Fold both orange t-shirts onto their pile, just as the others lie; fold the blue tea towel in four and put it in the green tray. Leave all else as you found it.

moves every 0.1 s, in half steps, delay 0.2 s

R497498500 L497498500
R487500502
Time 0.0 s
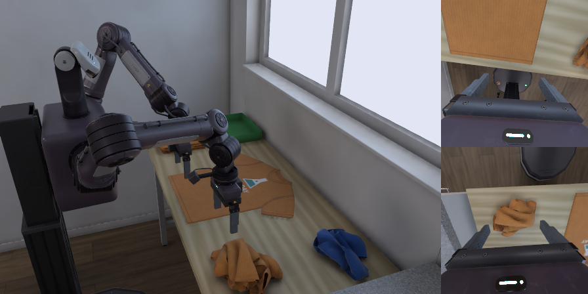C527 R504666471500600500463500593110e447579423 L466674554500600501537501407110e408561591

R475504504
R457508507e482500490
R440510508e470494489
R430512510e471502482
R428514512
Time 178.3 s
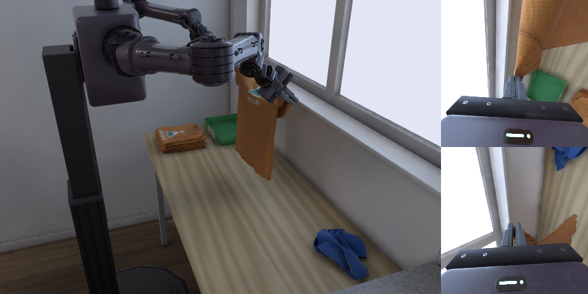C527 R566608552569567527438574476005e497550461 L522608666569567527438575476002e409547687

R552510514499500502500 L547510523500500503500e545494489
R550514512 L547512523
R551512515500500503500 L547512523499500502500
R548514515 L545514521499500502500
R549514517499500502500 L547514523499500502500
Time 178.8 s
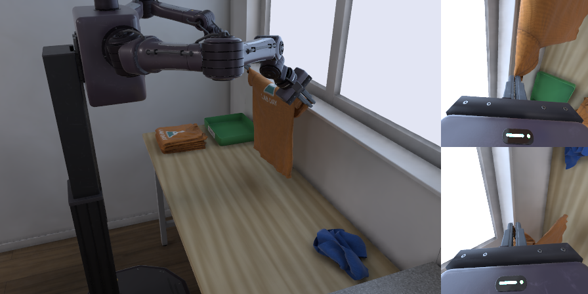C527 R580612555568569526436573475005e502549467 L534611672568568527436573475002e418545685

R546514514499500502500 L545516521500500503500
R536512513500500503500e520498541 L538512517500500503500
R526508510 L525508511
R511500502 L510500506
R498498499
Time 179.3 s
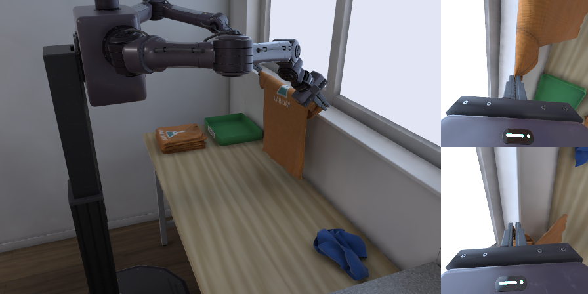C527 R594616560566571526434571474005e508550479 L548616678566571526434571474002e430547681

L494496498
hold
hold
hold
hold
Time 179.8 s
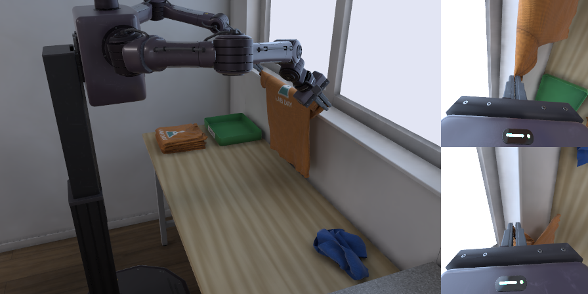C527 R594616560566570526434571475005e508550479 L548616678566570526434571475002e430547681

hold
hold
hold
hold
L497498500
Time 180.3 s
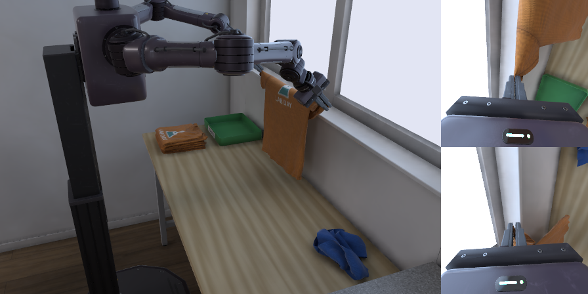C527 R594616560566571526434571475005e508550479 L548616678566570526434571475002e430547681

hold
hold
hold
hold
hold
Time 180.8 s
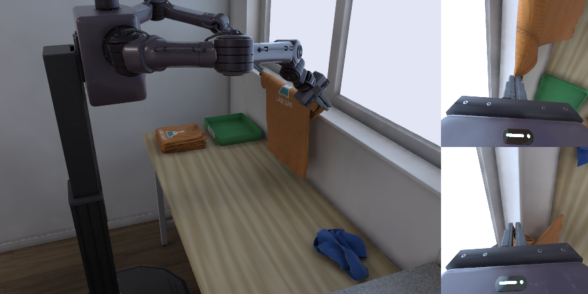C527 R594616560566571526434571475005e508550479 L548616678566570526434571475002e430547681

hold
hold
hold
hold
hold
